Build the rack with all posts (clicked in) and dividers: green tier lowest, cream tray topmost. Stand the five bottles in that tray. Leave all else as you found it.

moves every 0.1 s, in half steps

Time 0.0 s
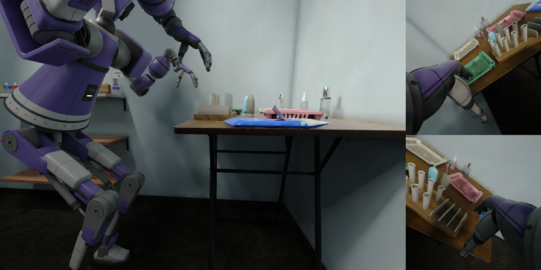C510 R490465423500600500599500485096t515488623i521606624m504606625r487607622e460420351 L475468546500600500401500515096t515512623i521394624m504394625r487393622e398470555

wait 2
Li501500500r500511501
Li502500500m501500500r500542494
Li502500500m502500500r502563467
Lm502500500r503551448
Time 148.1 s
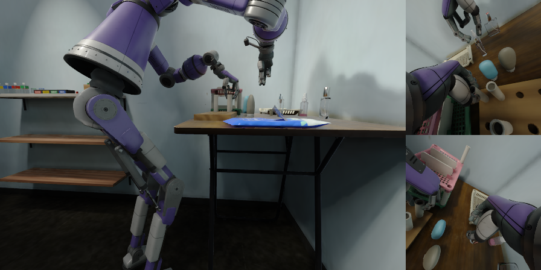C510 R572471478500600500537500593024t515527624i524566625m507566625r490540566e542432385 L537487494500600500401500488014t515469624i524440625m506440625r490460562e451458531

Lr500500497
L500498500
L500490500r500499497
L500480500
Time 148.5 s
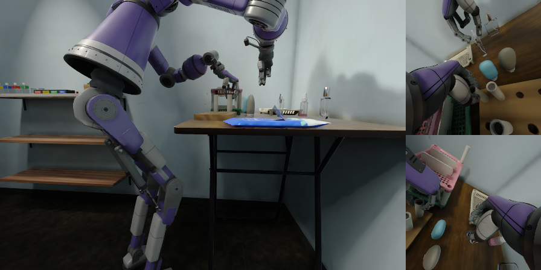C510 R572471478500600500537500593024t515527624i524566625m507566625r490540566e542432385 L537487494500600500401500488014t515470624i523441625m506440625r490459558e451458531

L500466500
L498454501r500499499e514482512
L498436510e517474519
L497422523e519468525
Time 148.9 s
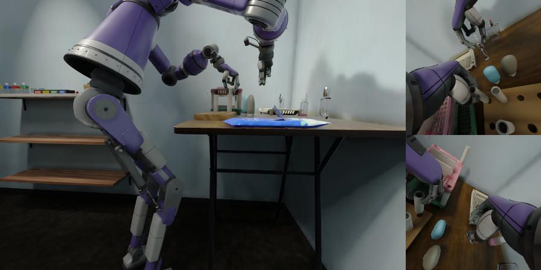C510 R572470477500600500537500593024t515527624i524566625m507566625r490540566e542432385 L537477495500600500401500488014t515470624i523441625m506440625r490458557e454454533

L497408534r499499499
L495404539
L491406551
L487412564
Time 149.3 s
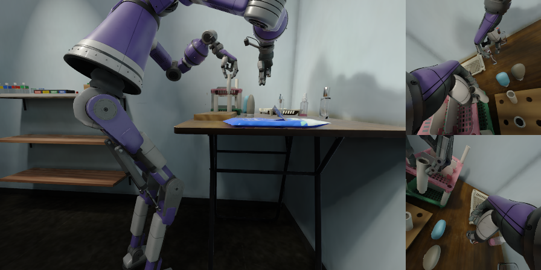C510 R572471478500600500537500593024t515527624i524566625m507566625r490540566e542432385 L535458503500600500401500488014t515469624i523441625m506440625r489457556e457446539

L486432582
L485450595
L484468602
L482478609
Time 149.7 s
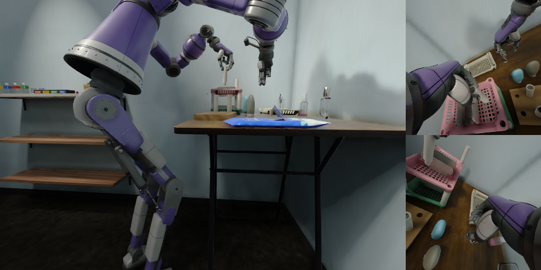C510 R572471478500600500537500593024t515527624i524566625m507566625r490540566e542432385 L532446522500600500401500488014t515469624i523441625m506440625r489457556e452440548

L482488607
L481492612500500500500
L482496609
L482500609e455480527
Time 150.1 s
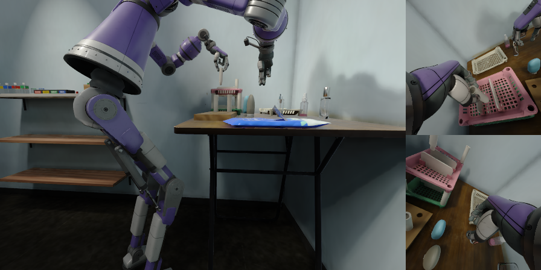C510 R572471478500600500537500593024t515527624i524566625m507566625r490540566e542432384 L528444545500600500401500488014t515469624i523441625m506440625r489457556e443436554

L482504609
L482506609
L483508606
L485508599
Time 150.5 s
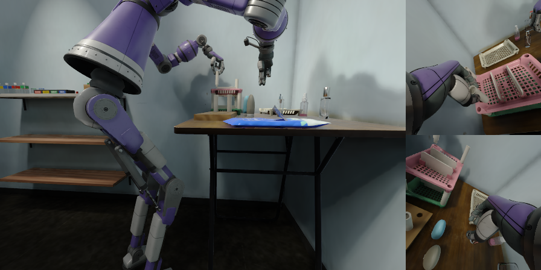C510 R572471478500600500537500593024t515527624i524566625m507566625r490540566e542432385 L524445567500600500401500488014t515469624i523441625m506440625r489457556e436432559

L489518572
L493526540
L497524514
L500512504
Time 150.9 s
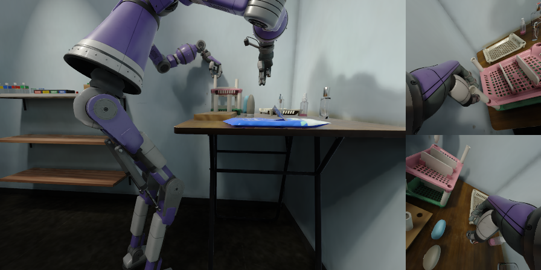C510 R572471478500600500537500593024t515527624i524566625m507566625r490540566e542432385 L523450577500600500401500488014t515469624i523441625m506440625r489457556e434432559

L500508500
L500506500500502500500
hold
hold
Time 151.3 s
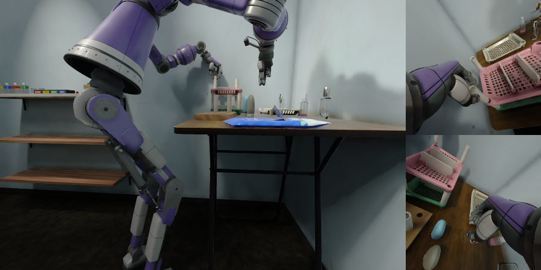C510 R572471478500600500537500593024t515527624i524566625m507566625r490540566e542432385 L523451578500600500401500489014t515469624i523441625m506440625r489457556e434433559

hold
L499500498497500499500
L498502496496500500500
L497504497
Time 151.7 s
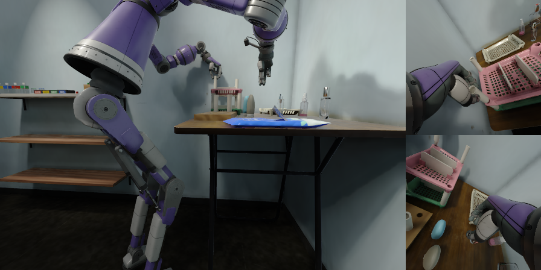C510 R572471478500600500537500593024t515527624i524566625m507566625r490540566e542432385 L523451577500600498401500489014t515469624i523441625m506440625r489457556e434433559

L499506498
L500510500
L501514502
L501516502
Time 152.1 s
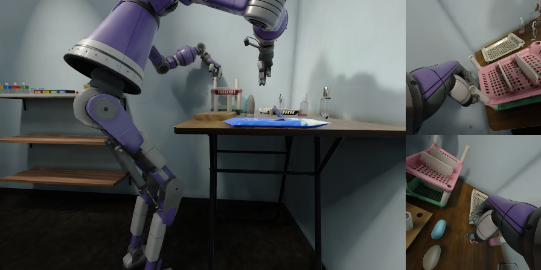C510 R572471478500600500537500593024t515527624i524566625m507566625r490540566e542432385 L522453577500600498401500489014t515469624i523441625m506440625r489457556e433434559

L500514500
L499510498
hold
hold
hold
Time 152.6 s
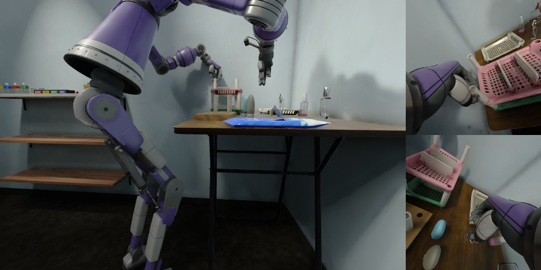C510 R572471478500600500537500593024t515527624i524566625m507566625r490540566e542432385 L522455577500600498401500489014t515469624i523441625m506440625r489457556e433435558

L500508500
L498518501
L498524501
L496524502
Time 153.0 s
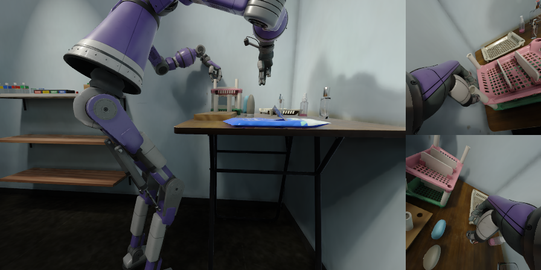C510 R572470477500600500537500593024t515527624i524566625m507566625r490540566e542432385 L522456577501600498401501489014t515470624i523441625m506440624r489457556e432436558

L496526502
hold
hold
L500514500t501490498i499505499m500505499
L502506499t500500501i500500501m500501500
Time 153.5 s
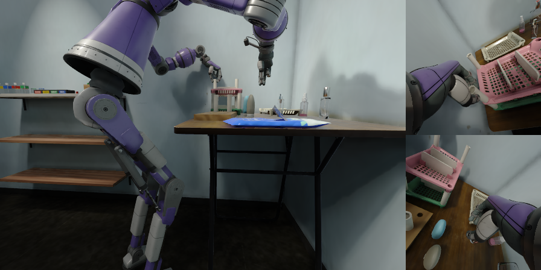C510 R572471477500600500537500593024t515527624i524566625m507566625r490540566e542432385 L522456577501600498401501489014t515470624i523441625m506440624r489457556e432436558

L502502499t500501500i500499500m500499500
L500500500t500501500i500498500m500498500
L499494498t500501499i500497499m500497499
L500484500t500502500i500497500m500497500
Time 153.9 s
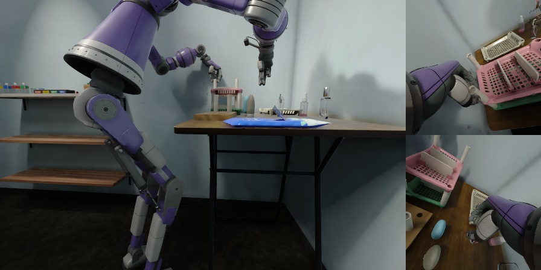C510 R572471478500600500537500593024t515527624i524566625m507566625r490540566e542432385 L522456577500600498401500489019t515472624i524439626m506438624r489457556e432435558

L498468501t500503500i500497500m500497500
L494462500t500501500
L480472499t500499500
L470488500i500497500m500499500r500501502
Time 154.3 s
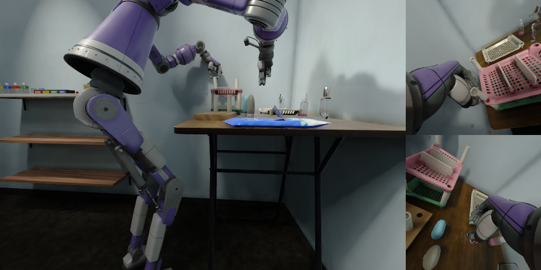C510 R572470478500600500537500593024t515527624i524566625m507566625r490540566e542432385 L521449577501600498401500489023t515474624i524436626m506435625r489457556e432433559

L476504499t500499500m500499500r501502506
L491512499m500498501r501503507
L499518498t500501500i500499500r501502506
L498524501r500500504
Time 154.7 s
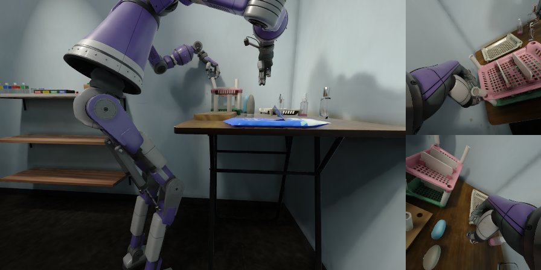C510 R572470477500600500537500593024t515527624i524566625m507566625r490540566e542432385 L518451577500600498401500489025t515473624i524433626m506433625r490460563e429434559

L496528502
L494526502r500500502
L496518502
hold
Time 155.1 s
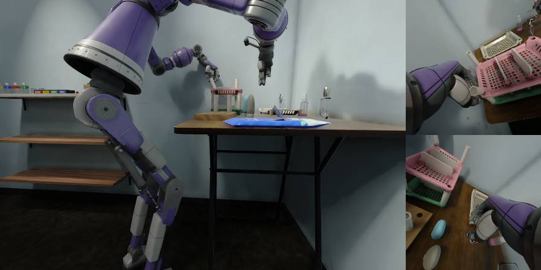C510 R572470478500600500537500593024t515527624i524566625m507566625r490540566e542432385 L517456577500600498401500489026t515474624i524433626m506433625r490460566e427436559

hold
L500498500
L504484498
L506470498
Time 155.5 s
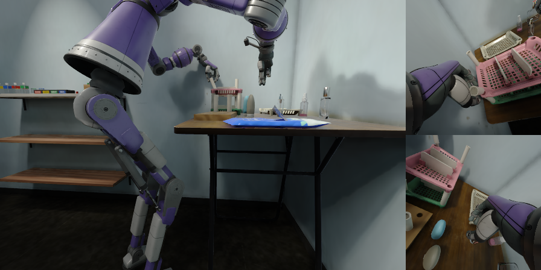C510 R572471478500600500537500593024t515527624i524566625m507566625r490540566e542432385 L517455577500600498401500489026t515474624i524433626m506433625r490460566e427436559

L506466498
L504468498
L500474500
L500476500
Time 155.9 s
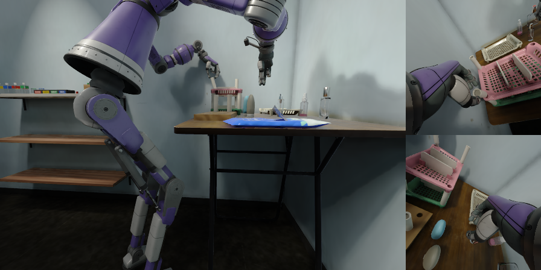C510 R572471478500600500537500593024t515527624i524566625m507566625r490540566e542432385 L518449577500600498401500489026t515474624i524433626m506433625r490460566e429433560

L500486500
hold
hold
hold
